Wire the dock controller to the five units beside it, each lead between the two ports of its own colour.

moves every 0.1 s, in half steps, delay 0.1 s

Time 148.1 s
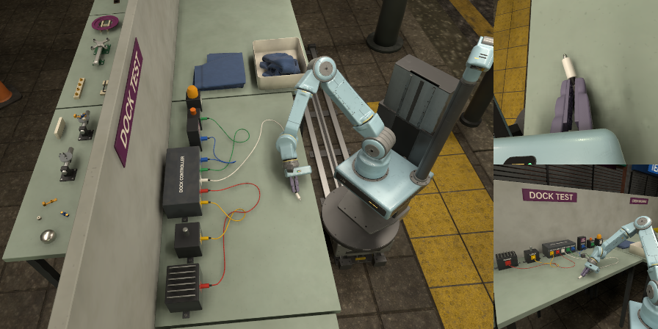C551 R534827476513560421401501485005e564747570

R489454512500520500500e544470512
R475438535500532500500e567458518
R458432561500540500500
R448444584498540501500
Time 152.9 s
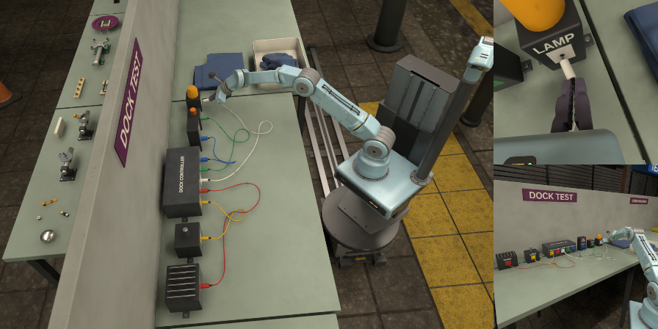C551 R440816614422562508509499600004e550766575

hold
hold
hold
R492504496
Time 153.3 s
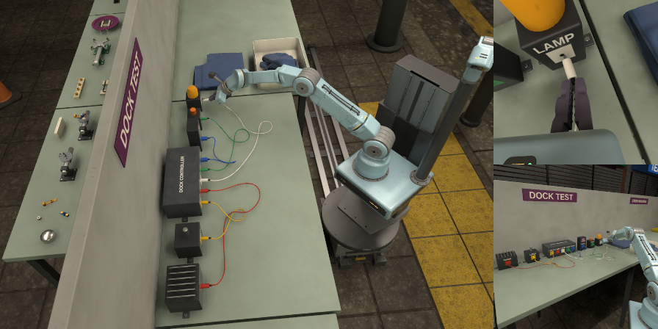C551 R441816614422563508509499600004e551766574

hold
hold
R493504497
R496504498
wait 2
R499504498
R502504496500502500500
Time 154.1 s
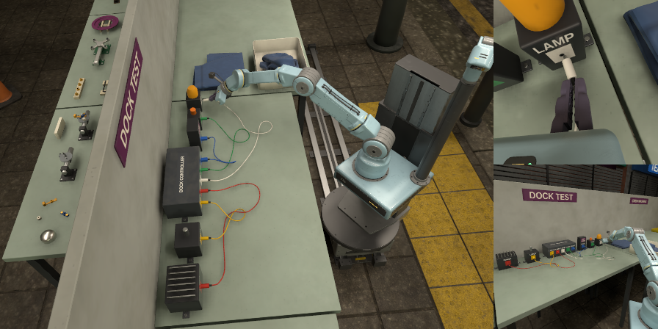C551 R441816614422562508509499600004e551765575

R503502493499502503500
R502500492498504504500
R501500494
R498500497501502502500
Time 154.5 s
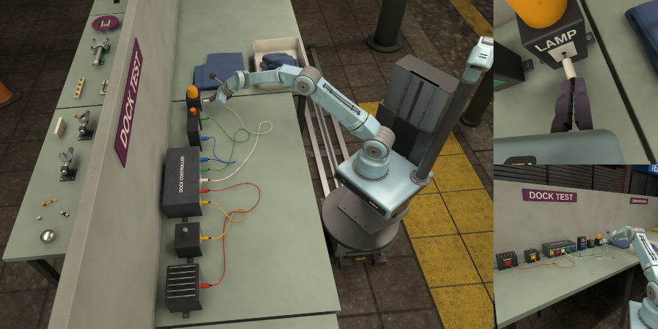C551 R441816613421561509511500599004e552764574

hold
hold
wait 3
R499500503
hold
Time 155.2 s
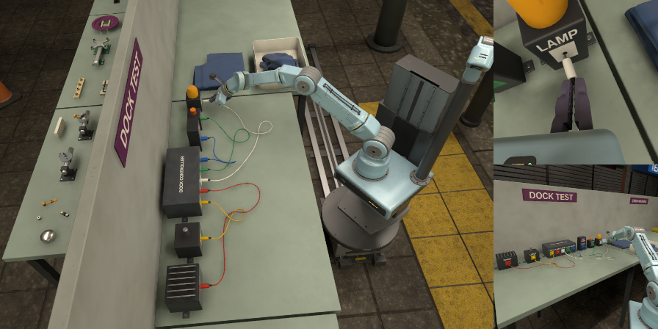C551 R441816612421561510512500599004e552764574

hold
R500500500
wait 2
R497500499
R494500499
R493500500
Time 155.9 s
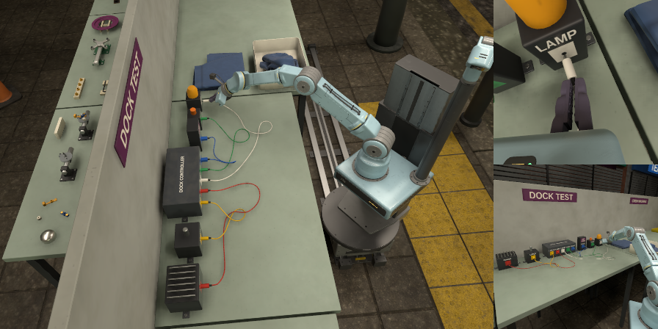C551 R441816613421561510512500599004e552764574

hold
hold
R493502497
R495502496
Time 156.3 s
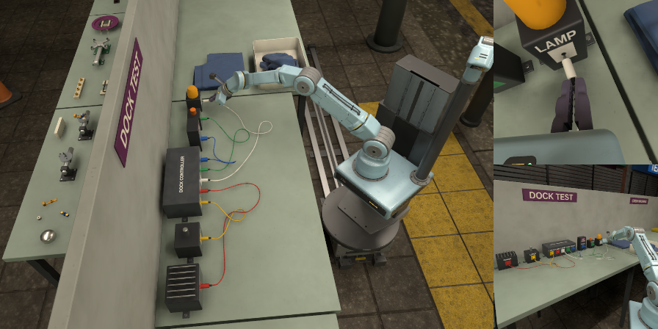C551 R441816613421561510512499599004e551764574

hold
R495502496498500501500
R493500497
hold
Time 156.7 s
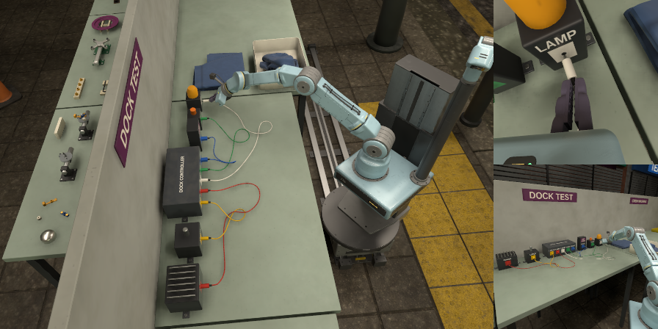C551 R441816613421561510512500599004e551764574

hold
R493500500
hold
R494504499
hold
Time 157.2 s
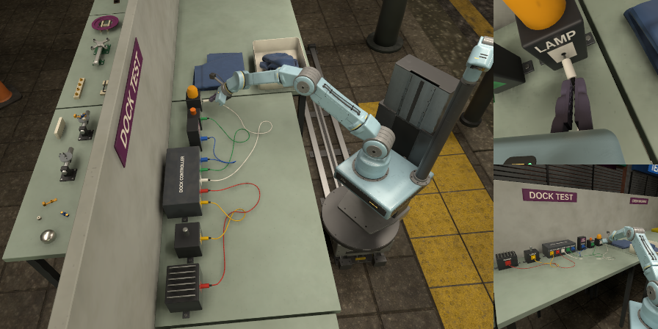C551 R441816613421561510512500599004e551764574

R493506497
hold
R494504494
hold
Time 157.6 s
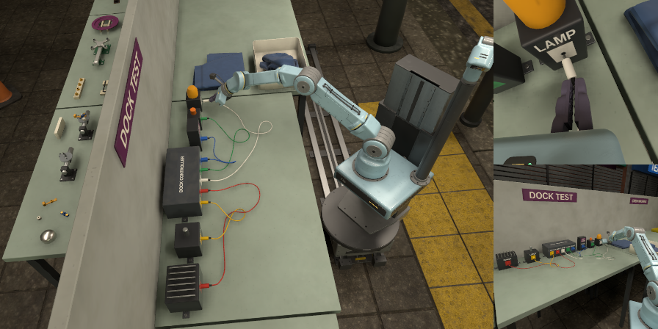C551 R441816613421561510512500599004e551764574

R496502493
R494498494
R494496494
R493496497
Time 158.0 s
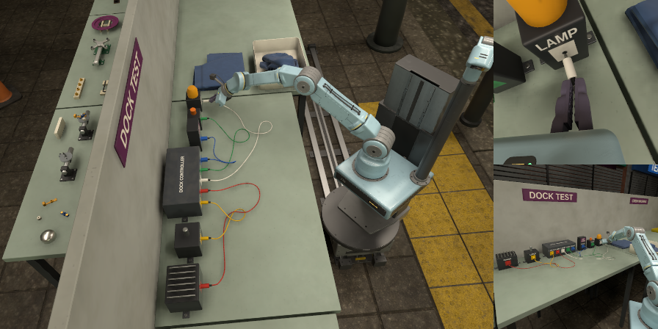C551 R441817612421561510512500599004e551764574

R494496499
R493496500
R494496502
R492500503
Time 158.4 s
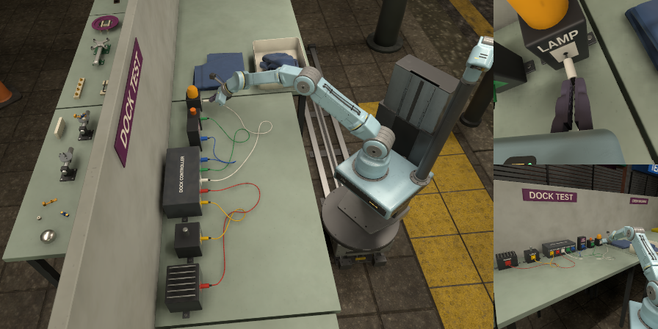C551 R441816612421561510512500599004e551764574

R493502504
R494504502
hold
R493506497
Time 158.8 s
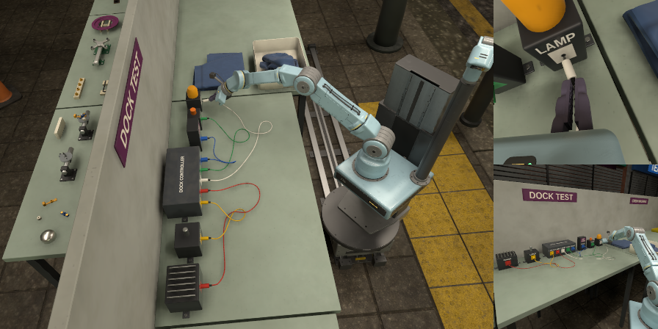C551 R441815613421561510512500599004e551764574

R497504499
R500500500
hold
hold
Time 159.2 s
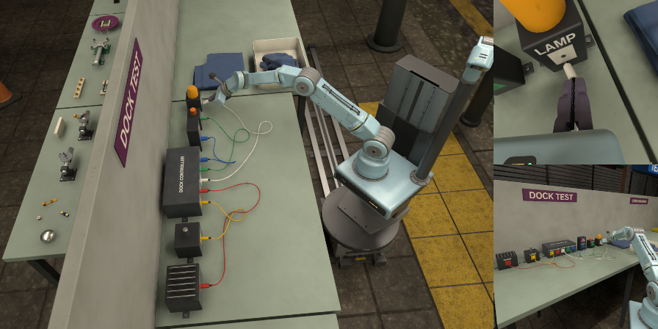C551 R440816613421560510512500599002e551765574

hold
hold
R503500501
R518492502
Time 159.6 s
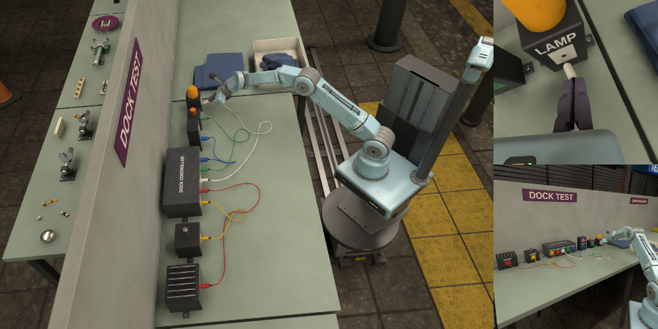C551 R440816613421560510512500599002e551765574

R541484504
R567484507
R584490505499500498500
R597500506
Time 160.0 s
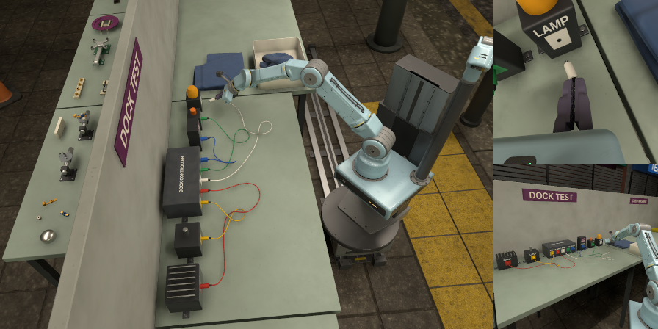C551 R451814614421560510512500599002e559757577

R606508505
R599518505501500497500
R582526501
R554536503
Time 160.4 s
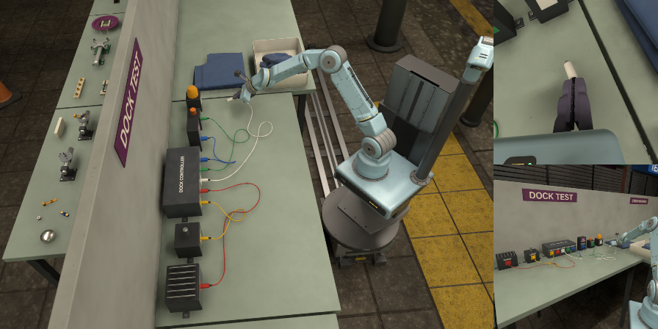C551 R472816614422561510512499599002e577746586

R533542502
R512536500
R504522499500500500518
R500510500
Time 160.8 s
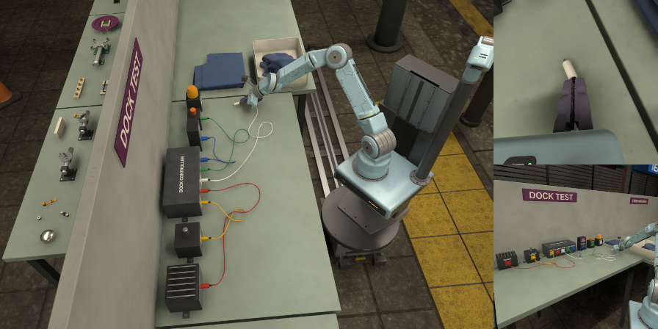C551 R478824615422562510512500599002e585749595

hold
hold
R501500502
R501500504
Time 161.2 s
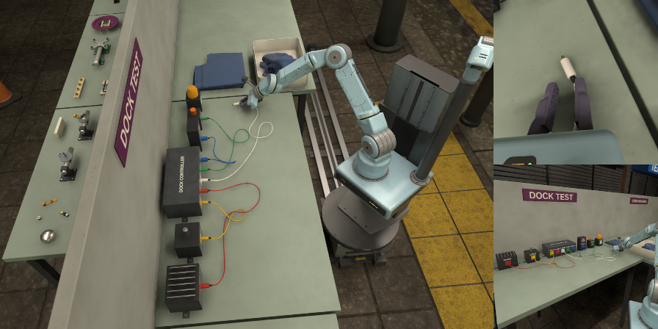C551 R478824614422562510512500599024e585750596

R502496506
R508476504
R518452502499500498500
R532444501
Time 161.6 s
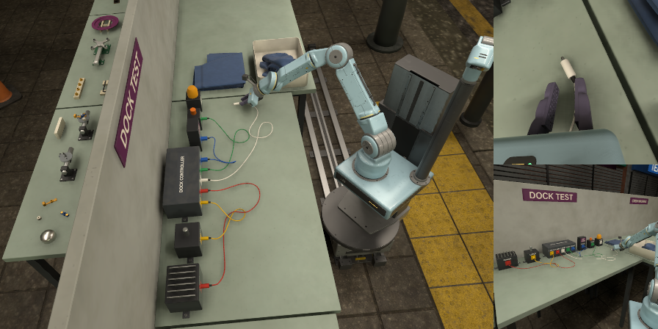C551 R479822616422562510512500599024e586748595

R536448500
R535460503499500498500
R524476501
R512488500
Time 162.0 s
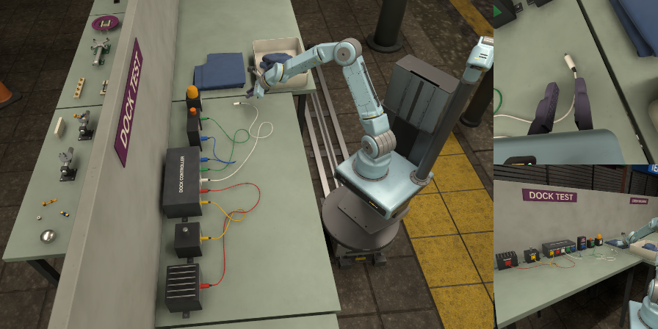C551 R487811616423563509512500599024e592739587

R506496501502500499500
hold
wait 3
R499500498
hold
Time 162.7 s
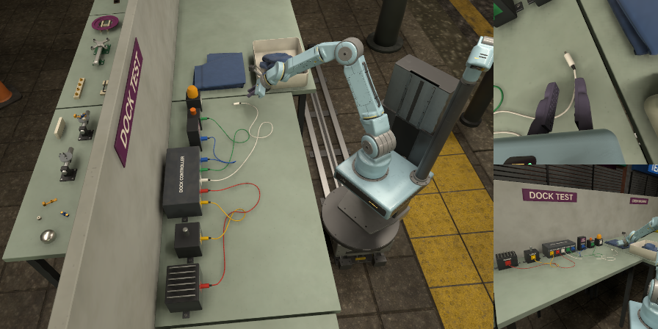C551 R488810616423563510512500599024e593737586

R499500498
hold
hold
R492510503498490501500
R483522504499480503500
